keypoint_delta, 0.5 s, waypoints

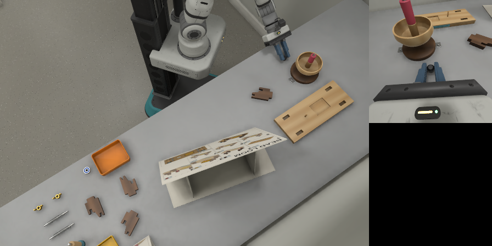R 376 1190 792, 41 57 -71, -87 0 -50, 19. Camera 2078, -5 93 38, 100 6 0

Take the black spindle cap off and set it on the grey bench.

R499510500485500491516500509
